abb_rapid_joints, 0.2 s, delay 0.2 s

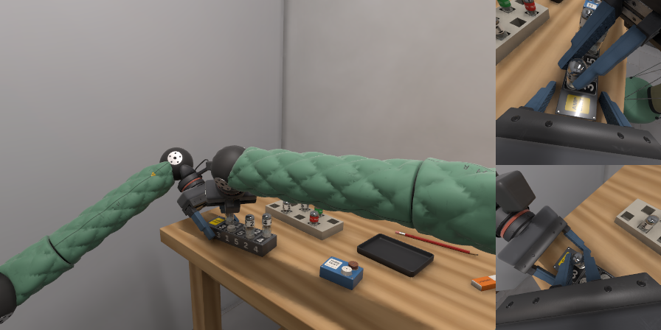R joints 89 5 -95 96 53 -54 54, 744 364 72, 45 54 -71, 77 -64 1, 20. L joints 25 45 -7 103 -85 95 124, 730 376 20, 7 -74 -67, -100 -9 0, 82. Torso joints 531. Camera 199 -199 417, 71 65 -29, 67 -74 -1
T_ROB_R: MoveAbsJ [89.1,4.8,-94.9,95.7,52.9,-53.6,53.6], vmax, fine, tool0;
T_ROB_R: g_MoveTo 20.1;
T_ROB_L: MoveAbsJ [25.2,44.6,-6.5,102.9,-84.8,95.1,124.3], vmax, fine, tool0;
T_ROB_L: g_MoveTo 81.7;
Set_torso [531.1];

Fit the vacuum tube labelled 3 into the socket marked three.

T_ROB_R: MoveAbsJ [89.9,5.4,-94.0,96.8,53.6,-54.5,53.6], vmax, fine, tool0;
T_ROB_R: g_MoveTo 33.1;
T_ROB_L: MoveAbsJ [26.2,45.5,-6.2,103.3,-83.7,95.9,125.4], vmax, fine, tool0;
T_ROB_L: g_MoveTo 81.6;
